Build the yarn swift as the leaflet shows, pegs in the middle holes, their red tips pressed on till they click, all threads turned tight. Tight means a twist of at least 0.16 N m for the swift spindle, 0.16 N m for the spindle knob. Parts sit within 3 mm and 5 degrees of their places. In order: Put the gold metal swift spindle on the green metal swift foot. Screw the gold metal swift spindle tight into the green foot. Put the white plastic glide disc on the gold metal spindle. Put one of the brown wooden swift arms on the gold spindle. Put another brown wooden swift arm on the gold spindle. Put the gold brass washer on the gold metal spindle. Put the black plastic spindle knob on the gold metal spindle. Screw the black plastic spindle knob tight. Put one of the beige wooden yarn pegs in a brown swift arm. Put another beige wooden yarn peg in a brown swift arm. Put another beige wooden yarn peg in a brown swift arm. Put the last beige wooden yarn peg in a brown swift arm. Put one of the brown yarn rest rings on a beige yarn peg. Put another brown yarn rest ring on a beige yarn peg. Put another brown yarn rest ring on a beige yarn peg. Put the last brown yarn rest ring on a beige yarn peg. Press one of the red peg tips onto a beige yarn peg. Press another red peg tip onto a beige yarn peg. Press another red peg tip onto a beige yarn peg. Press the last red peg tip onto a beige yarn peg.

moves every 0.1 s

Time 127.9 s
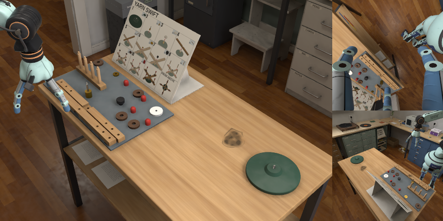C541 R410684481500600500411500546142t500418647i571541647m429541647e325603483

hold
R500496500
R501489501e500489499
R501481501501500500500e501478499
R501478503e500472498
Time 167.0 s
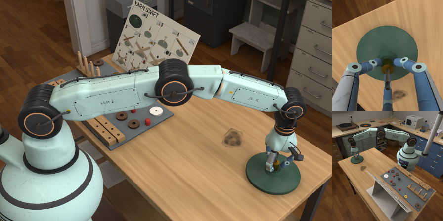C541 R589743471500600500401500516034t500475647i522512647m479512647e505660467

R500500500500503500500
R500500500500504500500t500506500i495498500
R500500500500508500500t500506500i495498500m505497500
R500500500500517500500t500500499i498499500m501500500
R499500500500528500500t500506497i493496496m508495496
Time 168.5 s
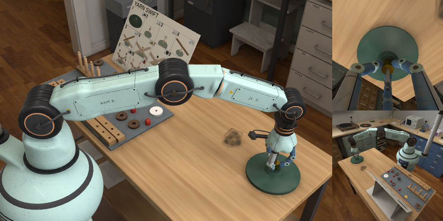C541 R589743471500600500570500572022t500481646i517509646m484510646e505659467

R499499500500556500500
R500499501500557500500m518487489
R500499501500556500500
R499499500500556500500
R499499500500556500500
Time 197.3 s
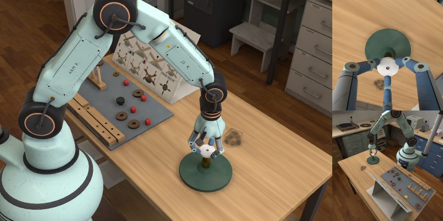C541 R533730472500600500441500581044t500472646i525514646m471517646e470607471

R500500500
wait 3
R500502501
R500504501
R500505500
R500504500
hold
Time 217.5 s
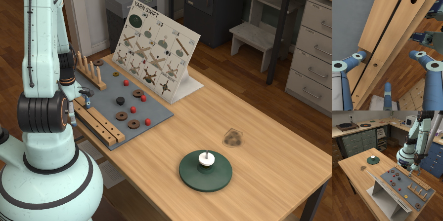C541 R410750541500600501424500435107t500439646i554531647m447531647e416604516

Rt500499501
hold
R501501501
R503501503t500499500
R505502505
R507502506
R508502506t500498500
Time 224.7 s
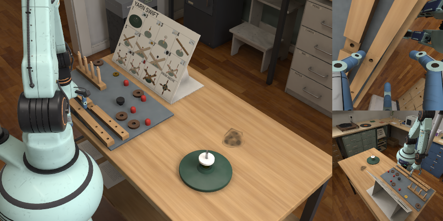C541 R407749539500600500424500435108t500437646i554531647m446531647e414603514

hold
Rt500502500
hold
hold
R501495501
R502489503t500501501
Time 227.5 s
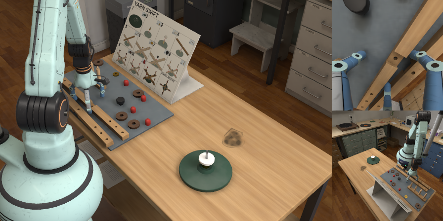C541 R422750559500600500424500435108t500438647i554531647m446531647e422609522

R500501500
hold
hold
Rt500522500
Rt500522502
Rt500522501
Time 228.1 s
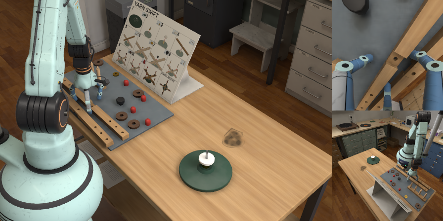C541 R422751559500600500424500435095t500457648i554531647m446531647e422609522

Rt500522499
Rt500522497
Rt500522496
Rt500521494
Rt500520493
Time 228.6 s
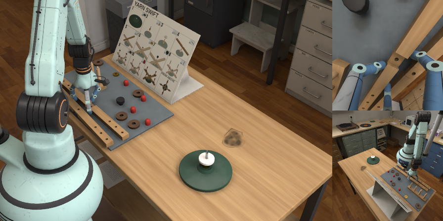C541 R422751559500600500424500435075t500487644i554531647m446531647e422609522

Rt500519492
Rt500518493m500499500
Rt500517493
Rt500517492
Rt500519490i499493501
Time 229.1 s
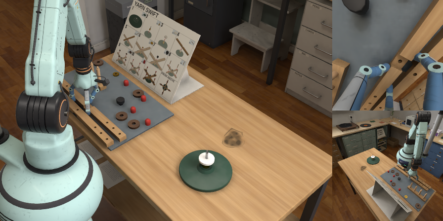C541 R422751559500600500424500435074t500498643i554539646m446539646e422609523

Rm501492501
Rt500516490i499491501
hold
R500497500
R500492500
R500484500
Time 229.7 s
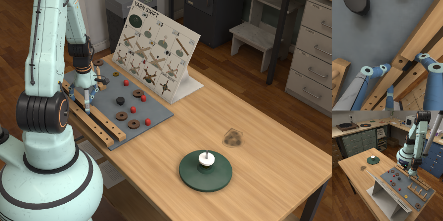C541 R422749559500600500424500435074t500499644i554540646m446540646e422608521

R501477499
R506473495
R513473489
R522476482
R530479475
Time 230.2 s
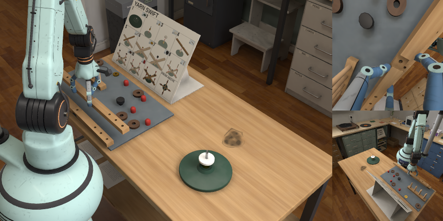C541 R426737556500600501424500435074t500499644i554540646m446540646e424600508

R535484471
R537488469
R537491468
R538492468
R539493468
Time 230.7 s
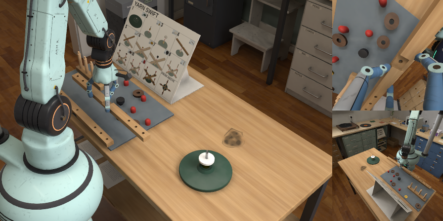C541 R448729538499600501424500435074t500499644i554540646m446540646e429594494

R538493468499502499500
R538493468499509499500
R538493467499516499500
R539493468499519500500
R539493468499521500500
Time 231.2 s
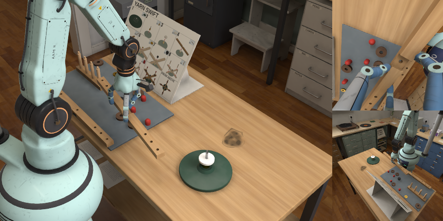C541 R466726522499600501414500448074t500499644i554540646m446540646e434592484

R539494468499521499500
R539494468498521499500
R538493468498530500500
R539493468499544500500
R539493468499551500500
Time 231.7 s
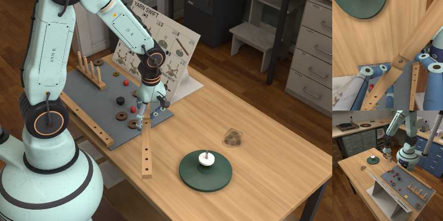C541 R490722503499600502400499505074t500499644i554540646m446540646e440593479

R539493468499552501500
R540494468499553501500
R540494468499553500500
R539494468499552500500
R538493468499552500500
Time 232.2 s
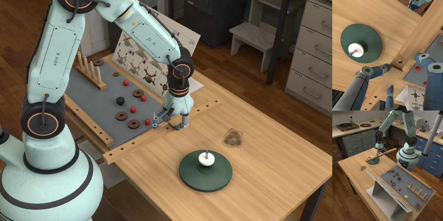C541 R509719487499600503442497581074t500499644i554540646m446540646e450596474

R538495468500552500500
R538498468500552500500
R535502471500551500500
R530506475500549500500
R522510481500542499500
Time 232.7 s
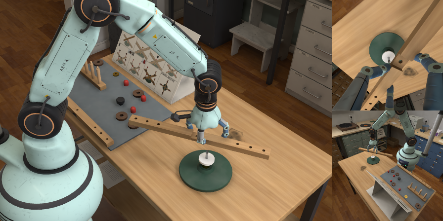C541 R531718469501600504543496590074t500499644i554540646m446540646e462601468

R515514487500535499500
R508512493500525499500
R503508498500515500500
R500505500500507500500
hold
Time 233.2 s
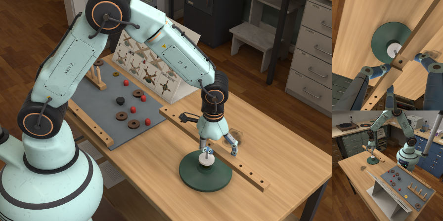C541 R535724465503600503576496565074t500499644i554540646m446540646e468604467

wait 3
R500500500
hold
hold
R498503499500501501500
R497506498499501501500
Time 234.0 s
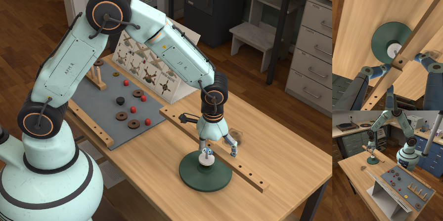C541 R535725465503600503576496564074t500499644i554540646m446540646e468605467

R498508499
R499507500
R499506500
R500505500
R500503500
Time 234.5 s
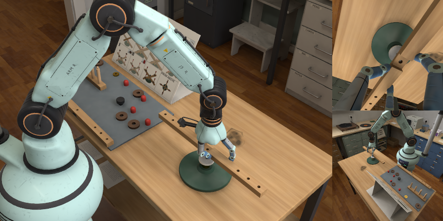C541 R534729465502600502577497564074t500499644i554540646m446540646e470606467

hold
hold
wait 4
R500502500500500501500
R500504500
R500504500
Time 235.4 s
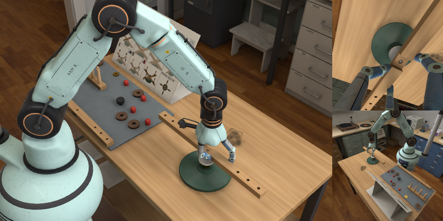C541 R534730465502600502577498564074t500499644i554540646m446540646e471607467

R500503500
hold
R500501500
hold
hold
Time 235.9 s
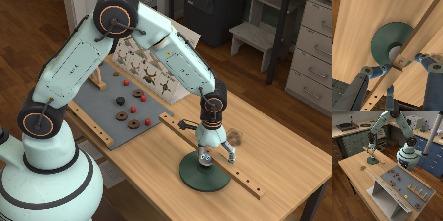C541 R534731465502600502577498564074t500499644i554540646m446540646e472607467

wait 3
R500502500
R500506500
R500510500
R500511500
R500508500
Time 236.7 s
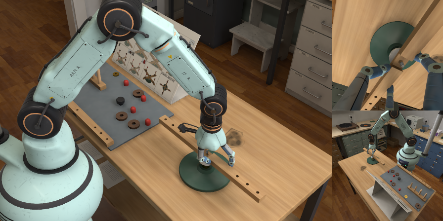C541 R534735465501600502577498564074t500499644i554540646m446540646e474609467

R500505500
R499502500
hold
hold
R500500500
Rt500499499i505503501m495503501
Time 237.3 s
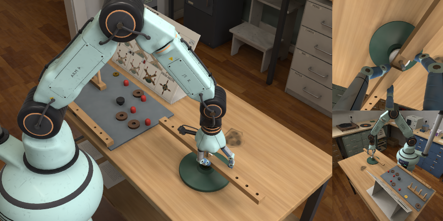C541 R534737465502600502577498564074t500499644i554540646m446540646e475610467

Rt500490499i507504500m493504500
Ri509504499m491504499
Rt500490498i510504498m490504498
Rt500486503i509501499m491501499
Rt500488504i508499500m492499499
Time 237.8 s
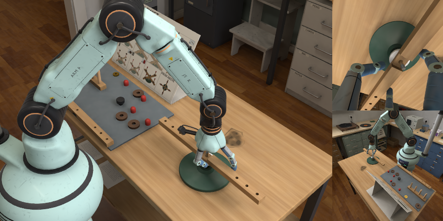C541 R534737465502600502577498564101t500486643i567545645m433546645e475610467

Ri507499499m492499499
Ri507500499m493500499
Rm495500499
Ri503500499
hold
hold
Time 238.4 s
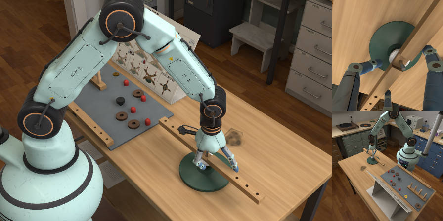C541 R534737465502600502577498564116t500478646i576544644m424545644e475610467

R500493500
R500484501
R497475504
R491470511
R479474525
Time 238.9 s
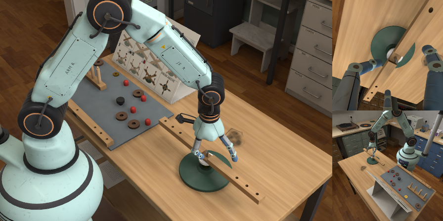C541 R531725468502600502577497564117t500478646i577544643m423545644e468605468

R467482539
R460491547
R455498549500501501500
R452502547
R450504547500500501500
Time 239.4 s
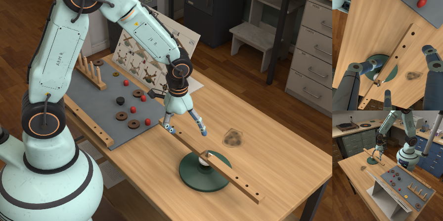C541 R507722494502600501577498564117t500478646i577544643m423545644e451596477

R448504545500500501500
R447504543
R445504541
R444504538500501501500
R443504536
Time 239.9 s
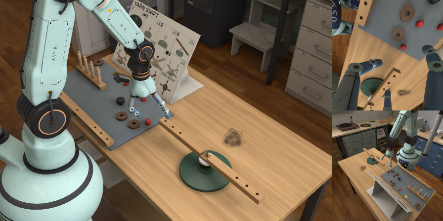C541 R481724514502600500578499563117t500478646i577544643m423545644e437593483

R441504534
R439504532
R438504529
R437504527501501502500
R436505525
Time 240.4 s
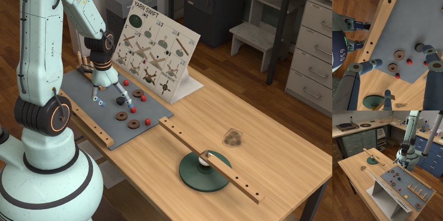C541 R444727532502600500578499562117t500478646i577544643m423545644e427591487

R438509523
R441513519500500502500
R452518514
R464521510
R480518506
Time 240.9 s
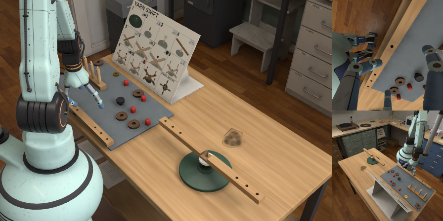C541 R419734539501600499578500562117t500478646i577544643m423545644e420595499

R491514503
R498508501
R500504500
hold
hold
hold
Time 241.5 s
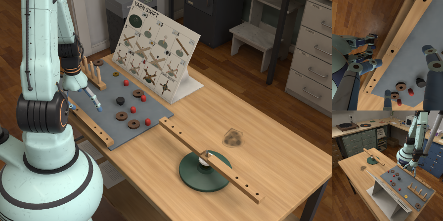C541 R417738540500600500578500562117t500478646i577544643m423545644e419597503

hold
hold
R499504499t500463501i477487503m522487503
R498508499500499500500
R497515499500498500500t500469499m518489501
R497521498500498500500
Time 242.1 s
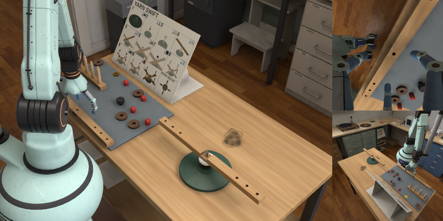C541 R416743539500600500577500564108t500441647i555532646m445532647e419599507

R499522499m502499500
R500518500
R500513500
R500508500
hold
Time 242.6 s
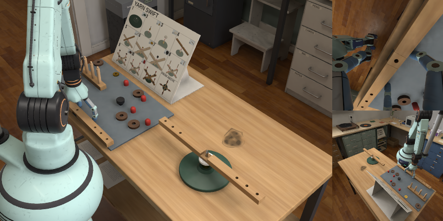C541 R416751539500600500577500564108t500438647i554531646m446531647e419604516

hold
R500500500
hold
Rt500511500
Rt500527500
Rt500516504
Rt500522499
